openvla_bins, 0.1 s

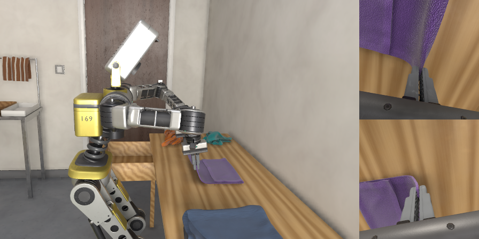R 77 218 1250, 11 96 26, -98 14 -10, 4. L 42 157 1490, 10 96 26, -98 13 -11, 4. Base. Camera 1363, 5 -97 -24

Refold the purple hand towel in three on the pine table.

135 125 128 128 128 126 14 135 125 128 128 128 127 0 128 128 128
